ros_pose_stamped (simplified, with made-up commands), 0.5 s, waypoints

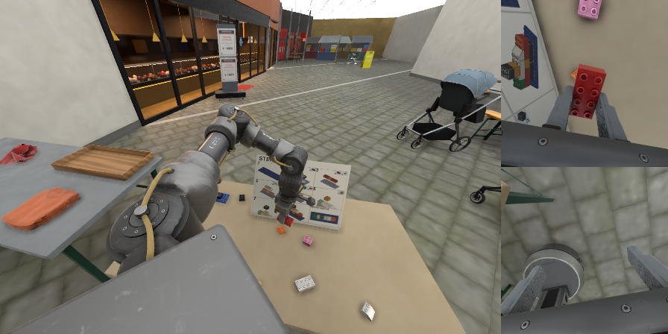R 487 -399 162, 0 0 -100, 0 -100 0, 110. L 463 367 104, 1 0 -100, -93 -36 -1, 31. Base. Head 56 36. Camera 99 73 692, 45 67 -59, 83 -55 0
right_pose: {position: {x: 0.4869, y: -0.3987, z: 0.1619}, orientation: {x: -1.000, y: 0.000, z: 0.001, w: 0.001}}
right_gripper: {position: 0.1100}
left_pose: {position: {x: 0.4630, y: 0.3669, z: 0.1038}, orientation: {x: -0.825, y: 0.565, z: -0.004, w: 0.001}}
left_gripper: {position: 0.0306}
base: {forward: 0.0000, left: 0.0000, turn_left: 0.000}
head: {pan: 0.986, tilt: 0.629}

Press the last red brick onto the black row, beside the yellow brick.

right_pose: {position: {x: 0.4867, y: -0.3985, z: 0.1622}, orientation: {x: -1.000, y: 0.000, z: 0.000, w: 0.000}}
left_pose: {position: {x: 0.3691, y: 0.5449, z: 0.1138}, orientation: {x: -0.870, y: 0.492, z: 0.002, w: -0.002}}
left_gripper: {position: 0.0217}
